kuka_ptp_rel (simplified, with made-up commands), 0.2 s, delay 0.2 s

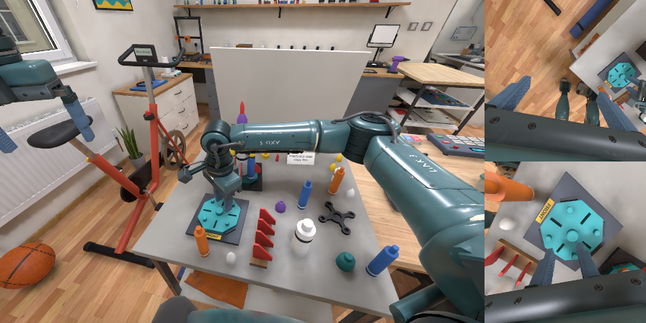R joints 86 27 -91 98 -94 88 -41, 451 -78 84, 0 0 -100, 93 36 0, 36. L joints 120 39 -97 84 -68 104 -135, 487 218 324, 0 0 -100, 0 -100 0, 110. Torso joints 334. Base. Camera 112 -26 494, 75 -24 -62, -30 -95 0

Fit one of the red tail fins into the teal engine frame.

R: PTP_REL {A1 -0.34, A2 6.39, A3 0.54, A4 7.70, A5 -0.24, A6 0.22, A7 15.82}
R: GRIP(22.5)
